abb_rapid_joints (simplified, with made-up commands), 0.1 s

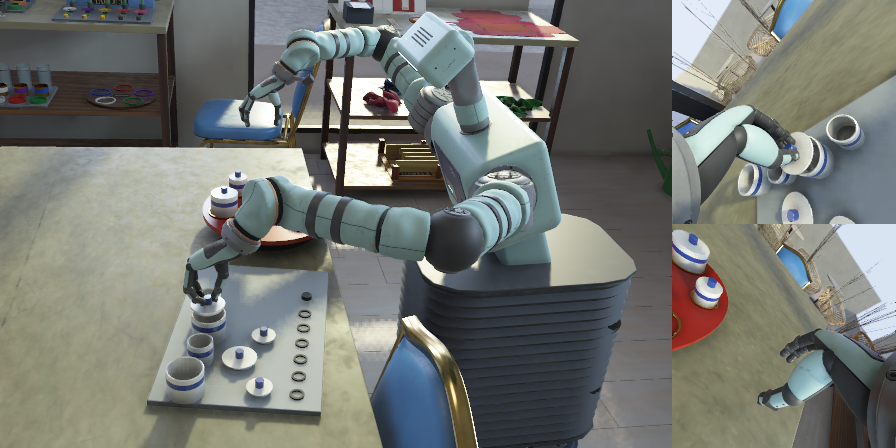R joints 127 107 -90 119 -113 73 -161, 558 -333 151, 0 0 -100, 100 9 0, 57, tips 13 4 105, 17 74 105, 3 74 105. L joints 109 83 -80 92 96 -71 65, 688 324 92, -1 0 -100, -100 -7 1, 6, tips 13 -30 105, 18 -48 106, 4 -49 105. Torso joints 66. Base. Camera 675 1303 765, -17 -86 -48, -99 16 7
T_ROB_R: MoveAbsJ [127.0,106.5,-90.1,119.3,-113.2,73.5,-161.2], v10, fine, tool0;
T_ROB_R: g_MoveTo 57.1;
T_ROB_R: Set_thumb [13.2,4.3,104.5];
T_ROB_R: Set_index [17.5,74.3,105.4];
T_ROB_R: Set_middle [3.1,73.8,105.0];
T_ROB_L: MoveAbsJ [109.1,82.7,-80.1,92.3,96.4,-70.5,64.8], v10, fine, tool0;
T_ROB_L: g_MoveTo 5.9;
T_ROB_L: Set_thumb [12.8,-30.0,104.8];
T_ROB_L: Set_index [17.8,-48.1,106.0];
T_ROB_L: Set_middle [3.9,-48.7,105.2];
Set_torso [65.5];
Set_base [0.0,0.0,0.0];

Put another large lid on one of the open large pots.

T_ROB_R: g_MoveTo 57.4;
T_ROB_R: Set_thumb [13.2,3.6,104.5];
T_ROB_R: Set_index [17.4,74.1,105.4];
T_ROB_R: Set_middle [3.1,74.1,105.0];
T_ROB_L: MoveAbsJ [107.7,82.6,-80.3,93.1,94.5,-68.9,65.5], v80, fine, tool0;
T_ROB_L: g_MoveTo 0.0;
T_ROB_L: Set_thumb [14.0,-42.7,100.7];
T_ROB_L: Set_index [17.0,-39.5,102.9];
T_ROB_L: Set_middle [4.1,-45.1,103.5];
